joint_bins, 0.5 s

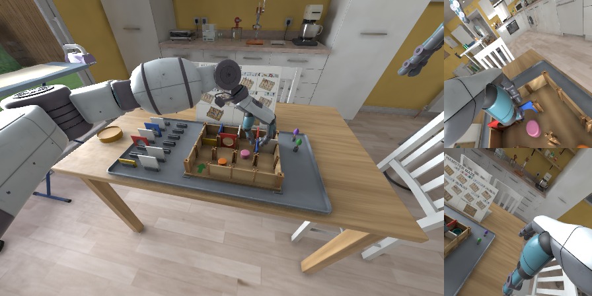R joints 128 67 -56 113 -102 95 -138, 693 -351 367, 0 0 -100, 100 0 0, 119, tips 21 -14 152, 30 130 154, 6 130 155. L joints 120 38 -82 99 107 -60 -33, 723 -20 112, -1 -7 -100, -2 100 -7, 13, tips 21 -42 153, 29 -75 154, 6 -75 154. Torso joints 271. Base. Head 12 42. Camera 262 17 476, 73 15 -67, 21 -98 0

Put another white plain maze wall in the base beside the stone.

128 128 128 128 128 128 128 255 128 128 128 128 128 128 128 128 128 138 166 122 164 99 145 195 29 128 129 129 128 128 128 128 128 128 128 128 128 128 128 128
